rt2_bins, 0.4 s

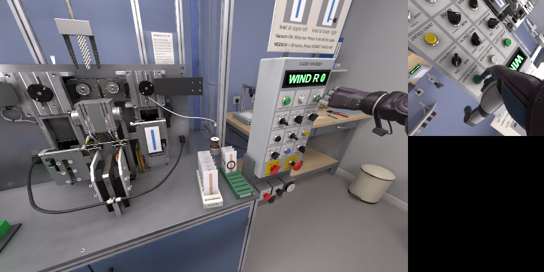R 475 -647 390, 80 -60 0, 60 80 0, 39, tips 12 4 96, 13 74 97, 5 37 63, -9 34 56, -18 33 50. Base. Head -20 26. Camera 135 -35 495, 85 -31 -43, -34 -94 0

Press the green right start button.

0 109 133 127 128 128 128 206 129 144 126 129 113 125 128 128 126 128 128 125 128 128 126 128 128 128 128 128
